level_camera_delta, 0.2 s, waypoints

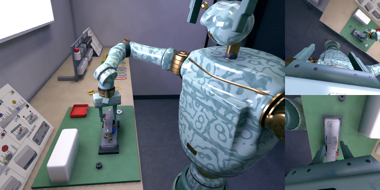R -137 486 660, -1 100 -1, -93 -1 -36, 48. L 142 36 383, -15 99 -7, -44 0 90, 110. Base. Camera 631, 2 48 88, 100 -4 0

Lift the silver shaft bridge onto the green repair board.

R502501517500528500500 L500500500
